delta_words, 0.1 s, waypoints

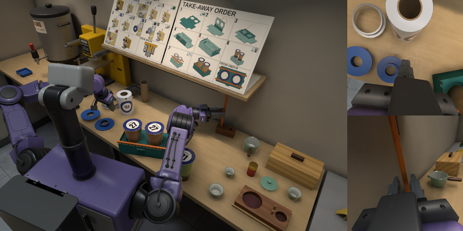R 255 734 953, 100 0 6, 6 0 -100, 28. L -326 763 1025, 20 93 32, 86 0 -51, 0. Base. Camera 867, 1 62 78, 100 -1 0

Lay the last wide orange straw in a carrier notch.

R right 5 tipleft 1 L tipaway 0 B500500500
